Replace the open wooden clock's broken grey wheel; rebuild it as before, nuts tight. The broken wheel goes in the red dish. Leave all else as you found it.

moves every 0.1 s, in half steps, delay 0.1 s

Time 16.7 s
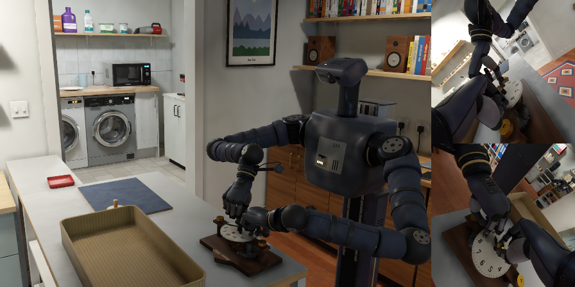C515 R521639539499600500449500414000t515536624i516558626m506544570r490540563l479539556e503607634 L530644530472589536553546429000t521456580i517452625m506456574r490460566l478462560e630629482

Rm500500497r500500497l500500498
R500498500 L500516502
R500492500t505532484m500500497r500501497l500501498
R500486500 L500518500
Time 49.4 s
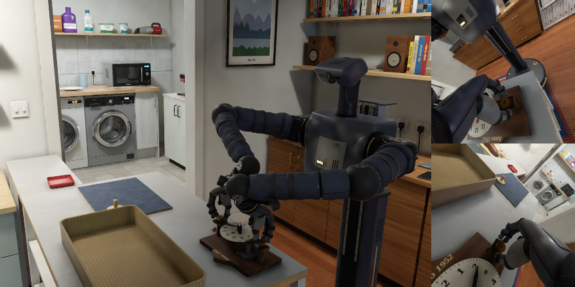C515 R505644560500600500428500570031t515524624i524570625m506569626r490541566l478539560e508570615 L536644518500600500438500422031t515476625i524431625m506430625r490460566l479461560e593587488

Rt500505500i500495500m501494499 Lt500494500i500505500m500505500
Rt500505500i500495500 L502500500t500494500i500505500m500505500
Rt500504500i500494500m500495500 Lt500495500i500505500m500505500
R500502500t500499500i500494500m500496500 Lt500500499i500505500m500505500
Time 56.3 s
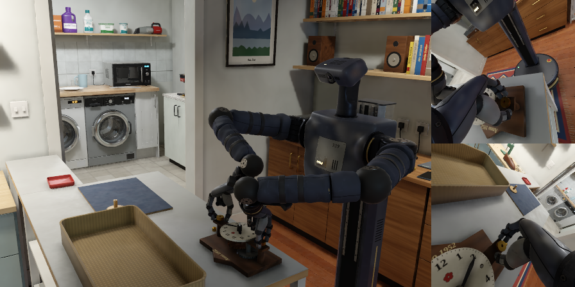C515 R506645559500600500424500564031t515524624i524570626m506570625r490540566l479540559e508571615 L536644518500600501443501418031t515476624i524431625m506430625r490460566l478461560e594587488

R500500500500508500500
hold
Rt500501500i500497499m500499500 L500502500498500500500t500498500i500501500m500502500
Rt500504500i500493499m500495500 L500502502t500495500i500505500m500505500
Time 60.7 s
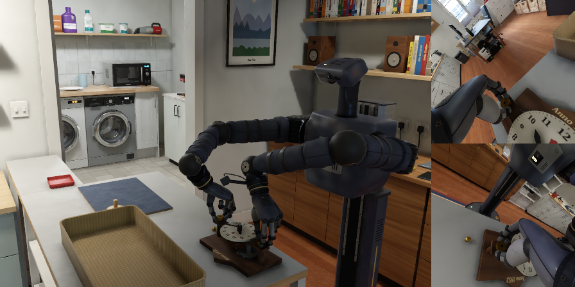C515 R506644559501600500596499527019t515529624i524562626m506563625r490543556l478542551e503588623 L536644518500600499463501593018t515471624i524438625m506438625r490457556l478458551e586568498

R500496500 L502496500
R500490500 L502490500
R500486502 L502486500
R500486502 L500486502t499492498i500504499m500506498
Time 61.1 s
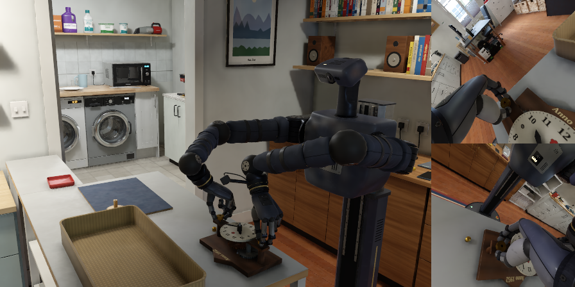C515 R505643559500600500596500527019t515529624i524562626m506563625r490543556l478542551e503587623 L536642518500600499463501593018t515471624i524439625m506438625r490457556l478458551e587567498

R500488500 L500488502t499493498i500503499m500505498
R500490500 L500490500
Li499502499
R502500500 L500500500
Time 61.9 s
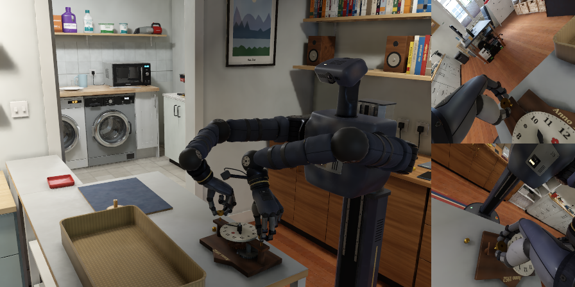C515 R506640559500600500597500526019t515529624i524562626m506563625r490543556l478542551e503586624 L536639518500600499464500593019t514472624i524439625m506438625r490457556l478458551e587565498

R465494535500546500500e487490562 L466470530500522500500i500501500
R449500548500564500500i499497499r500499502l501499501e485492587 L450476544500534500500t501495499m500504498r500500501e477480536
R442508554500574500500l501500501e487502599 L440482552498542500500r500500501l501501501
R444514553498578500500t500506499m500497499e495500606 L433488556498548500500
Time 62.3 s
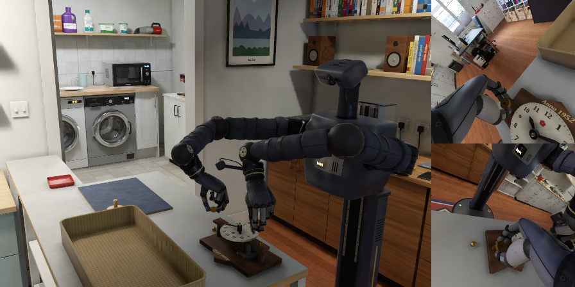C515 R497639567500600500599500487019t515528625i524562625m506563625r490542557l478541552e500586641 L528633525500600500483500599019t515472624i524439625m507438625r490457557l478458552e583561505

R449518548498584500500r500500501l500500501e501502604 L433500558500552500500t500494499
R454518543500588500500t501507498e509502603 L433502556500554500500
R451522546500592500500e517496603 L431508557500552500500t500493499i500502500m499505499
R446526551500592500500t501508498m500496498r500500499 L431514559500550502500i500502499e473538525
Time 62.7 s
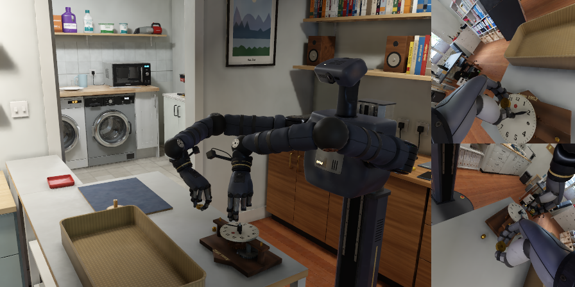C515 R485643578500600500570500429019t515529625i524562625m506563626r490542559l478541553e502586664 L512632538501600499522501598019t515472624i524439625m507438625r490458558l479459553e576563514

R440526554500592500500l500500499 L431518559500548502500e472566514
R440526554500592500500 L432526554502546502500m500505498r500500499e473576516
R440526554500592502500 L434536552502544502500e478576519
R442524554500592502500 L439542549500542502500e481582523
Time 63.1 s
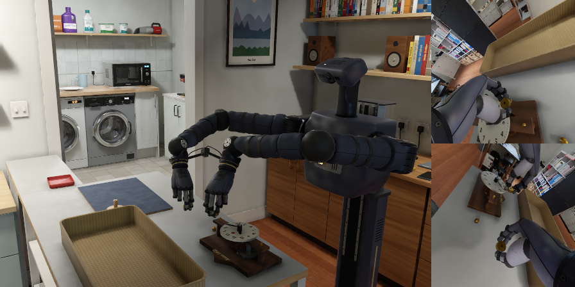C515 R472648590500600501507501400019t515529624i524562625m507563625r490542558l478541552e508585682 L497636551501600499555500583019t515472625i524439625m506438625r490458558l479459553e570578519

R446524551498588500500e515492529 L448550542500538502500e485582524
R449524548498582500500e517494529 L455558537500534502500e488580527
R452522543500580500500e511506520 L460562532500530502500e495564524
R454520541502582500500e505524513 L463564529500526502500
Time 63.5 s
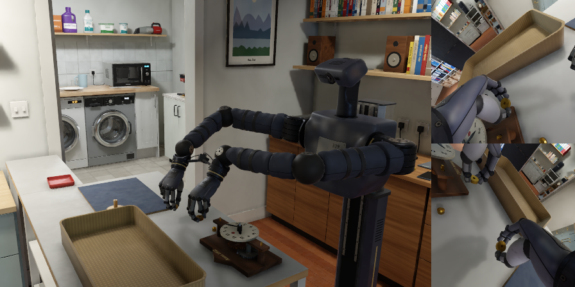C515 R460653601500600500445500417019t515529624i524562625m507563625r490542558l478541552e512584689 L486647560501600499576500565019t515472625i524439625m506438625r490458557l479459553e567595525

R459526536500568502500e501522504 L470562523500520502500
R471538525500540502500 L481560515500514502500e499542521
R486542511502518500500 L489552507500508502500e503546514
R495536503 L496538501
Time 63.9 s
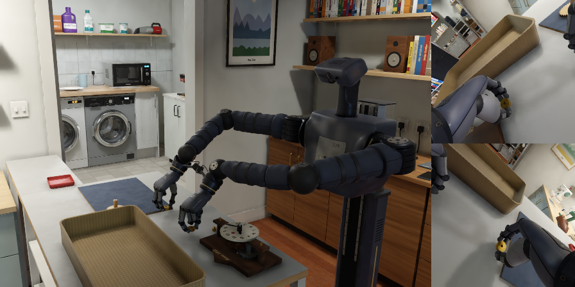C515 R453660608500600500416500446019t515529624i524562625m507563625r490542558l478541552e511588688 L480660565500600499585500553019t515472625i524439625m506438625r490458557l479459553e567604531

R500522500 L500522500
R502510502
hold
hold
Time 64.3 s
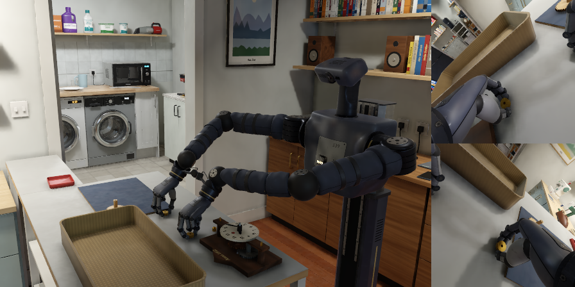C515 R453663608500600500415500447019t515529624i524562625m507563625r490542558l478541552e511589688 L480663565499600499585501553019t514472625i524439625m506438625r490458557l479459553e567606531

Rt500505499i500498499m499497499 Lt500495499m500504498
Rt500502500i500499500m500499500 Lt500498500i500501500m500501500
Rt500499500i500501500m500501500 Lt500501500i500499500m500499500
R500502500t500498500i500502500m500502500 L502502498t500502500i500498500m500498500
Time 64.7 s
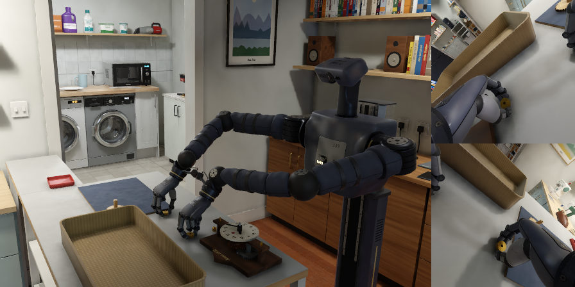C515 R453663608500600500415500447020t515529625i524563626m506564626r490542558l478541552e511589688 L480663565499600499585501553019t514472625i524438625m506437626r490458557l479459553e567606531

R500492500t500496500i500503500m500503500 L502488498t500504500i500496500m500497500
R502480498t500495500i500504500m500504500 L502470498t500505500i500496500m500496500
R508468490t500489500i500512500m500511500r500498503l500499503 L509454494t500511500i500488500m500488500r500501504l500500502
R521466483t500488500i500514500m500513500r500497504l500499504 L519446485t500511500i500485501m500486500
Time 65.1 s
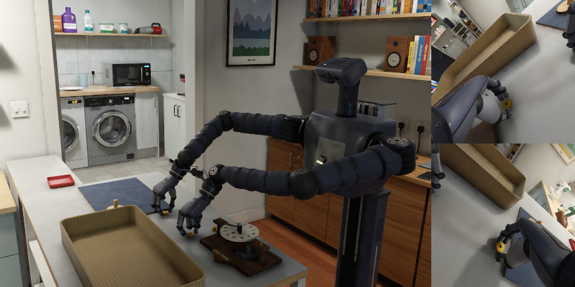C515 R453660608500600500415500447029t515524625i524567625m506568625r490542558l478541552e511588688 L480659564499600499585501553029t514477625i524434625m506433625r490458557l479459553e567603529

R534468470500498502500r500499506l500499502 L533436472500498500500l500501505
R545470455l501500502 L545432463t501504500i499495500r500500502e519456436
R558472446500498500500r500501503 L552434456500498500500r500500502l501501504
R563474441500496500500r500500502l500500503 L558440450r500500502l500500502
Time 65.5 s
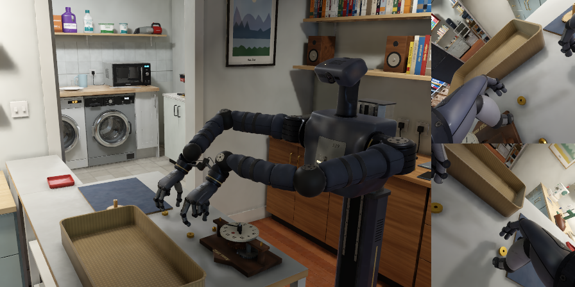C515 R461653601499600500416500446052t515513625i524580626m506580626r490540564l478540556e510587687 L488644558499600499584502554051t515487625i524420626m506420626r490459562l478460558e572596515

R564476438498496500500l500500502e485486469 L566454446500498498500i500499500r500500502l500500501
R564476438r500500501l500500502e484480465 L571468441500496498500r500500502
R566476440500498500500 L574478436500496500500l501500501
R566476440500496500500 L576484436r500501501e558488432
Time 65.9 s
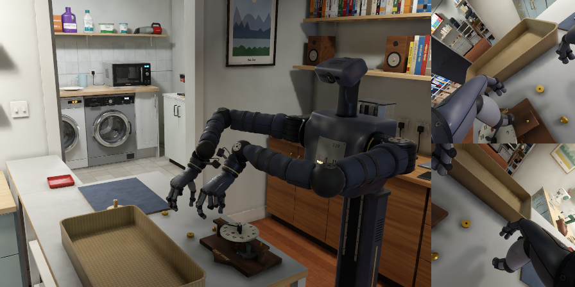C515 R475647587499600499417499444052t515513624i524580625m506580626r490540566l478540559e507584679 L503635546499600499583502556052t515487625i524420626m506420626r490459565l478461559e582593499

R564476438l501499501 L576488436500498500500r500501501e567486432
R565478440500498500500 L578498437500496498500
R565480440500496500500 L576508438500496498500
R565484440 L572512437
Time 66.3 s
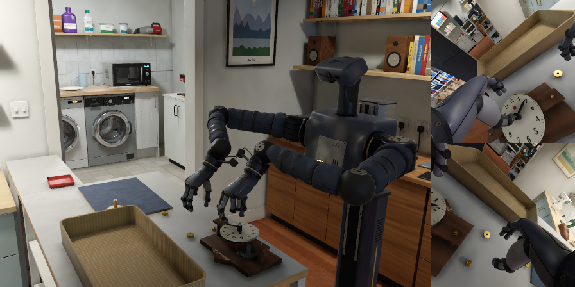C515 R490641574499600499418498442052t515513624i524580625m506580626r490540566l479539560e503580667 L520632532498600498582502558053t515487625i524420626m506420626r490460566l479461560e598592485

R561490443500498500500 L568518440500498500500
R556496448500498500500 L562524447500496500500e573504461
R542500460 L545528465
R529502473500498500500 L524526480
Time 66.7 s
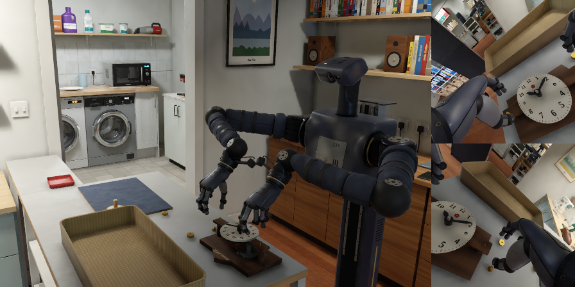C515 R503639562498600499419498441052t515513624i524580625m506580626r490540566l479539560e501580653 L534636519498600498580503559053t515487625i524420626m506420626r490460566l479461560e613594477

R514504489 L508518492
R503504497
L500502502
hold
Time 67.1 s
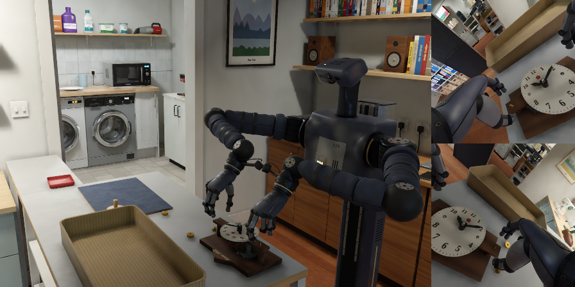C515 R505639559498600499420498441052t515513624i524580626m506580626r490540566l479539560e501580651 L536639518498600498580502559053t515487625i524420626m506420626r490460566l479461560e615595476

hold
hold
R500508500t500505500i500495500m500495500 L500508500t500495500i500505500m500505500
R500516500 L500516500
R502526500t500505500i500495500m500495500e499504496 L500526500t500495500i500505500m500505500
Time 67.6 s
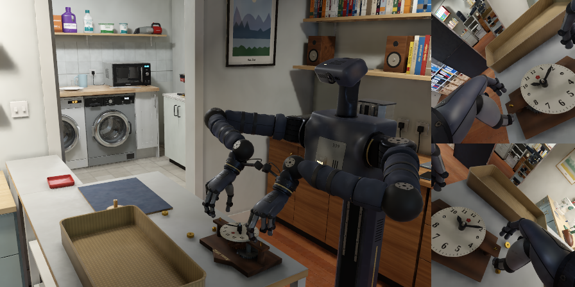C515 R505640559498600499420498440047t515515625i524577626m506577626r490540566l479539560e500581651 L536640518498600498580503559047t515485625i524422626m506423626r490460566l479461560e615596476

R502532500498500500500t500505500i500494500m500495500e501506494 L500532500t500495500i500506500m500505500
R500530500i500494500m500495500 L500532500t500496500i500506500m500505500
R500526500t500504500i500494500m500494500 L500528502t500495500i500506500m500505500
R500518500t500505500i500494500m500494500 L500518500t500495500i500506500m500506500
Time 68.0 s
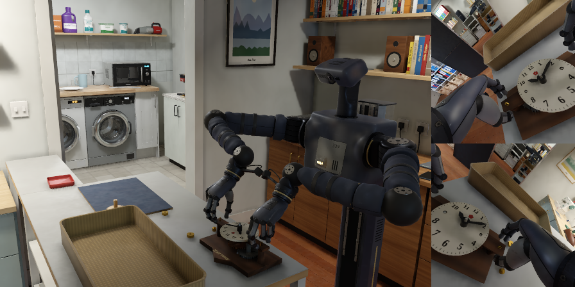C515 R505646559498600498420498441035t515521625i524570626m506571626r490540566l479539560e500583650 L536646518498600498580502559035t515479625i524430626m506429626r490460566l479461560e615600476

R500512500t500505500i500494500m500494500 L502512500t500495500i500506500m500506500
R502508500t500501500i500499500m500497500 Lt500499500i500503500m500506500
Rt501505499i499498499m500498499l500500499 Lt500495499i500502499m500502499
Rt501510498i499496499m500497498r500500497l500500497 Lt500490498i499504499m500503498r500500498l500500498
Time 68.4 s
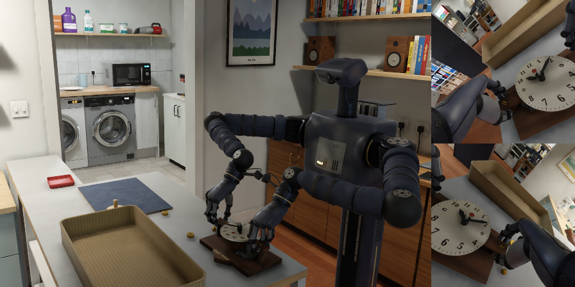C515 R505648559498600498420497441030t515522625i524567626m506567626r490540566l479539560e500584650 L536648518498600498580503559029t515478625i524433626m506434626r490460566l479461560e616600476

Ri499495499m500496498 L500504500t500488497r500500497
Rt501510498i499494499m500495499r500500497l501500497 Lt500489498i499505499r500500497l501500497
Rr500500497l501501497 Lt501490498m500504499r500500497
R500500500 L500502500t501491498r500500497l501500497
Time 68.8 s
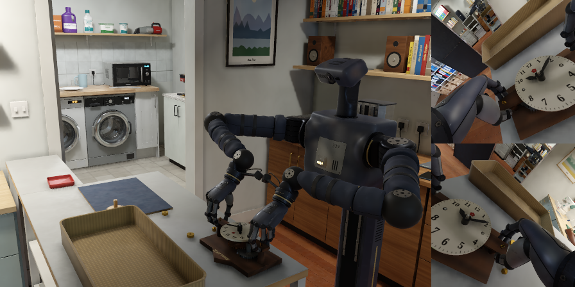C515 R506648559498600498420497440028t515524624i524566626m507567626r491540562l479539556e500584650 L536648518498600498580502559028t515476625i523433626m506433625r490460563l479461557e616600476

R500490500r500500497l500500498 L500492500
R500478500r500500497l500500498 L500478500r500500497l500500498
R500472500 L500470500l500500498
R500470500 L500470500e498474498
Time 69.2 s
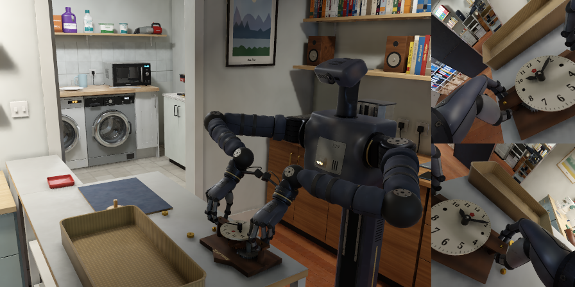C515 R506644559498600498420498440028t515524624i524566626m507566626r491540559l479540553e500582650 L536644518498600498580502559028t515476625i523433626m506433626r490460559l479461554e615598476

R500470500m499495498r499501498l500501499 L500472500r500499498l500499498
R498472500 L500472500
R500476502 L500474502
R500476500r500501499l500501499 L500478502r499499499l500499499
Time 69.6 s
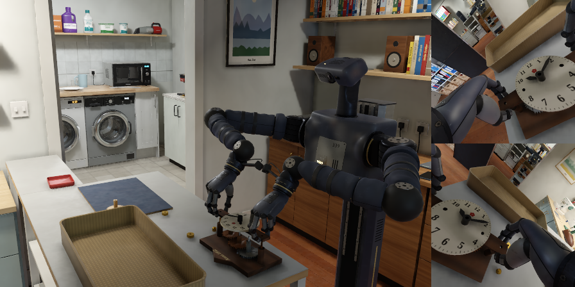C515 R505638559498600498420498440028t515523624i524566626m506566626r490541557l479541552e501579651 L536638518498600498580502559028t515476624i523433626m506433626r490459557l479460552e615594476

R500486500 L500486500
hold
Rt500510498r500502499 L500502500r500498499l500499499
hold
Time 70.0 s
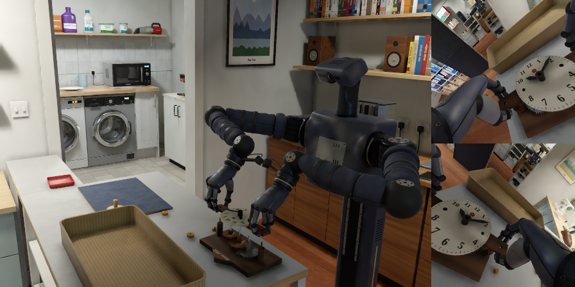C515 R505635559498600498420498440028t515523624i524566626m506566626r490542556l478542551e501578651 L536635518498600498580502559028t515476624i523433626m506433626r490457556l478458551e615594476

R500500502 L500500500
R498486502 L500486502
R495474505 L495472505
R476476522500502500500 L476476522500502500500
R458488540e508488554 L455490539
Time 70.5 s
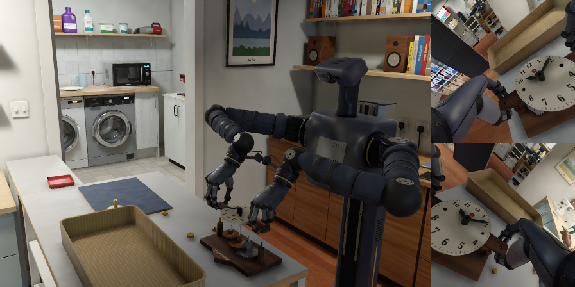C515 R504631560498600498420497441028t515523624i524566626m506566626r490543556l478542551e501576655 L535631519498600498581502559028t515476624i523433626m506433626r490457556l478458551e611592477

R444500552500502500500 L441500548500502500500
R439508557500502500500 L436506553e433492538
R441512556500502500500 L436510553498502500500
R443512556500504500500 L438512553498504500500
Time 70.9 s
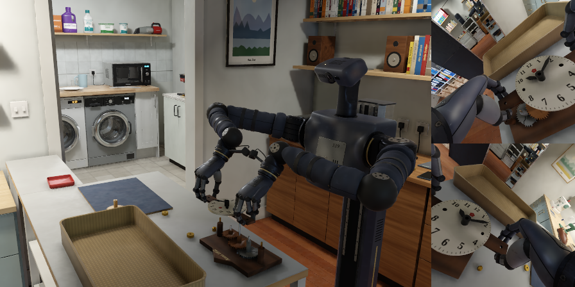C515 R492631571498600498419498442028t514523624i524566626m506566626r490543556l478542551e504578669 L522631530498600498582502558028t516476625i523433626m506433626r490457556l478458551e596591486

R441512556 L438512553
R440512554500502500500 L438512553
R440512554500502500500e519504547 L436512553500502502500e447498555
R441512556500504502500e520502543 L436514553500504502500e452496558
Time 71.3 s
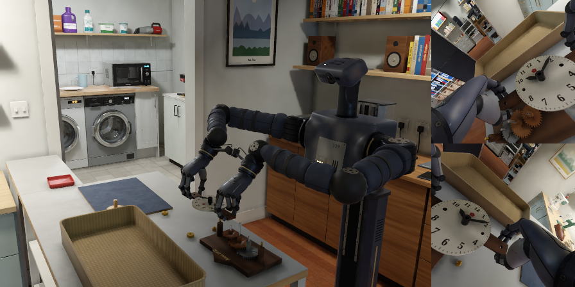C515 R479633584499600498417498444028t514523624i523566626m506566626r490543556l478542551e508581680 L508633541499600498583502556028t516476625i523433626m506433626r490457556l478458551e583592498

R441510556e519506539 L438512551e454498560
R441514556500502500500e518508535 L440514550500502500500e457504563
R442520554500504500500 L440520550500502500500e461504564
R444528553 L441528548500504502500e463508566
